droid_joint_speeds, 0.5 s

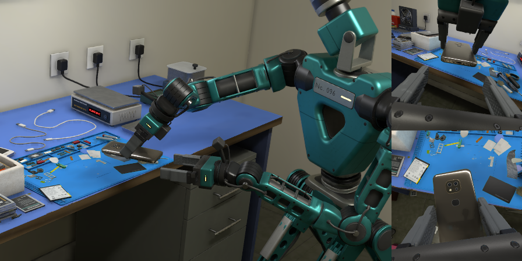R joints 65 27 -56 90 -149 112 87, 567 -226 885, 36 -41 -84, -74 -67 1, 71. L joints 14 -3 -39 99 23 -28 165, 491 -140 856, 66 -74 -9, -75 -67 0, 94. Torso joints 108. Camera 1298 1213 1559, -51 -79 -35, -86 51 10

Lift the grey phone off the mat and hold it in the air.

[0.00, 0.00, 0.00, 0.00, 0.00, 0.00, 0.00, 0.30, 0.34, -0.17, -0.11, -0.52, -0.09, 0.19, 0.19, 0.06, 0.002]
